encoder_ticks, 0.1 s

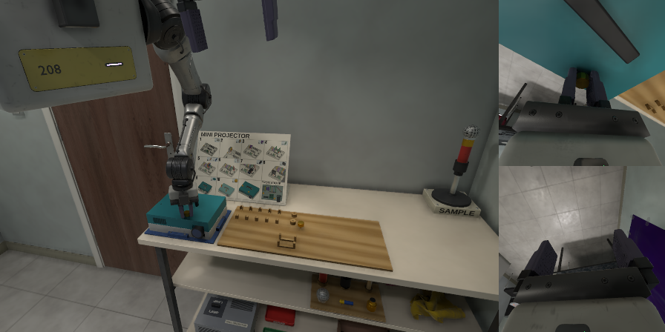R joints 100 14 -81 104 -81 91 -23, 437 51 651, 5 14 -99, 91 40 11, 94. L joints -39 43 -43 115 -3 -60 19, 11 242 98, 0 0 -100, 64 77 0, 20. Torso joints 692. Base. Camera 702 -264 640, -56 72 -41, 80 60 -4
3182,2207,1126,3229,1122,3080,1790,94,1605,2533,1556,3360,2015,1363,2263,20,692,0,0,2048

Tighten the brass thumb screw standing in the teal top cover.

3182,2207,1126,3229,1122,3080,1790,94,1605,2533,1556,3360,2015,1363,2263,37,692,0,0,2048
